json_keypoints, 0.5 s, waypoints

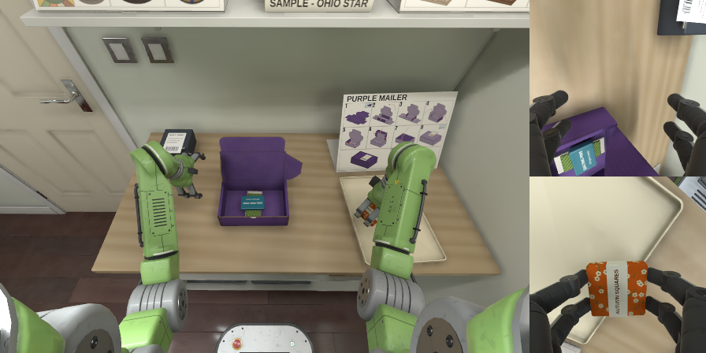R 467 -340 96, 1 0 -100, -59 81 0, 58, tips 18 -37 146, 18 37 146, -18 37 146, -18 -37 146. L 579 230 138, 49 -10 -87, 87 -5 50, 110, tips 18 63 147, 18 -63 146, -18 -63 146, -18 64 146. Base. Head 0 53. Camera 107 0 762, 60 0 -80, 0 -100 0
{"right": {"points": [466.4, -339.6, 215.7, 490.0, -371.1, 95.9, 444.3, -308.4, 95.5], "thumb": [17.9, -37.0, 146.1], "index": [18.4, 36.6, 146.2], "middle": [-18.4, 36.8, 146.1], "ring": [-18.4, -36.9, 146.0]}, "left": {"points": [520.0, 242.2, 241.7, 635.2, 226.7, 170.1, 522.6, 233.5, 105.5], "thumb": [18.0, 62.9, 146.7], "index": [18.4, -63.0, 146.5], "middle": [-18.4, -63.0, 146.4], "ring": [-18.4, 63.8, 146.5]}, "base": [0.0, 0.0, 0.000], "head": [0.001, 0.923]}

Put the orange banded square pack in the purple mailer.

{"right": {"points": [488.5, -206.7, 233.2, 489.0, -238.1, 113.2, 487.8, -175.1, 113.2], "thumb": [18.0, -13.0, 140.1], "index": [18.4, 2.5, 136.3], "middle": [-18.4, 3.6, 136.3], "ring": [-18.4, -3.0, 136.0]}, "left": {"points": [520.0, 242.3, 241.6, 635.4, 226.8, 170.3, 522.4, 233.5, 105.3], "thumb": [18.0, 63.5, 145.9], "index": [18.4, -63.4, 146.4], "middle": [-18.4, -63.3, 146.3], "ring": [-18.4, 63.4, 146.1]}}
